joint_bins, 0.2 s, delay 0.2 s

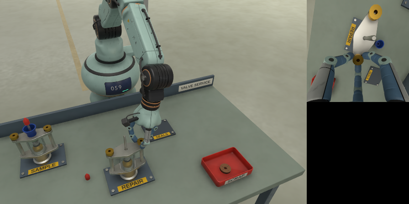R joints 1 44 77 -16 55 -160, 601 -61 969, 0 -22 -98, -98 19 -5, 25, tips 0 -20 148, 18 11 147, -17 11 147. Torso joints 315. Base. Camera 1126 -243 1566, -73 31 -61, 40 92 0

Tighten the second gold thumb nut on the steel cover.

128 128 127 128 129 214 16 128 131 127 125 126 126 130 126 127 128 128 128 128
